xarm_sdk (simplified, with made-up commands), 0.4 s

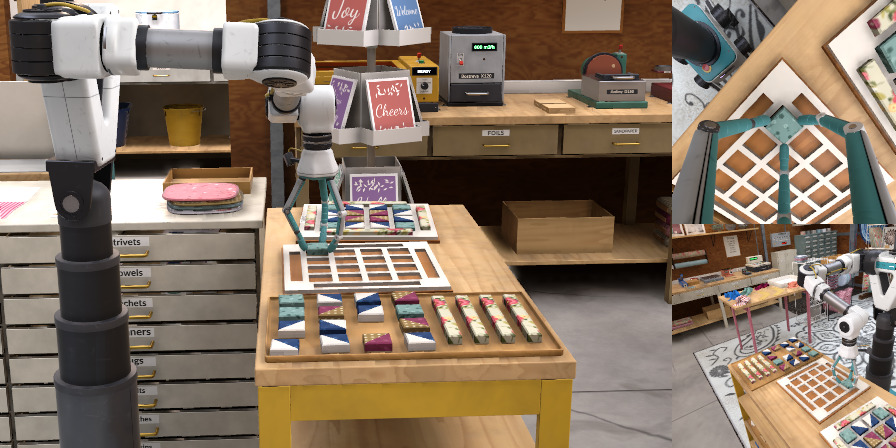R 433 180 35, 0 1 -100, 92 40 1, 49, tips 0 -30 199, 26 16 199, -27 16 200. Base. Camera 659 -1818 605, -9 96 -25, 100 9 -1
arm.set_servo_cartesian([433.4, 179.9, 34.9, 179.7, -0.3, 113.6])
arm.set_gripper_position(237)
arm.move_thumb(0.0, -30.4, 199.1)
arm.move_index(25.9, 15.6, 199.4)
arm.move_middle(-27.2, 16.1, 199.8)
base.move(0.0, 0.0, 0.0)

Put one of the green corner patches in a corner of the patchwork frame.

arm.set_servo_cartesian([432.4, 178.9, 33.6, 179.8, 0.1, 113.6])
arm.set_gripper_position(165)
arm.move_thumb(0.0, -25.3, 198.7)
arm.move_index(19.4, 12.2, 198.0)
arm.move_middle(-19.5, 11.4, 198.3)
base.move(0.0, 0.1, 0.0)
